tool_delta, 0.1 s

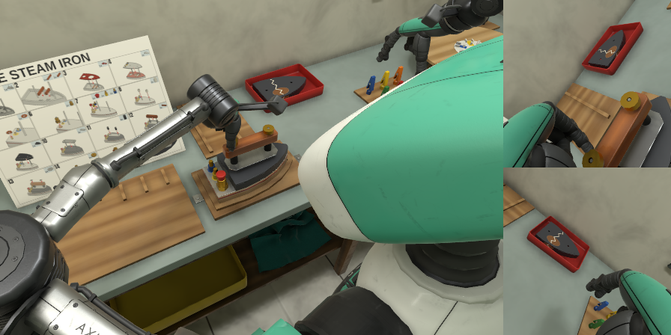R 321 413 653, 0 100 1, -45 -1 89, 96, tips 15 -12 123, 24 106 124, 6 106 125, -10 40 66, -21 39 59. L -52 504 530, -1 100 5, 0 5 -100, 10, tips 14 -29 124, 15 -63 126, 6 -44 64, -10 -41 57, -22 -41 52. Base. Camera 655, -1 75 67, 100 2 0

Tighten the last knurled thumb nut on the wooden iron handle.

R499499500t501499500m500500500r500500500l500500500 L501499500501503545490t502485496i503518493m500499498r500499499l500499499 B500500500
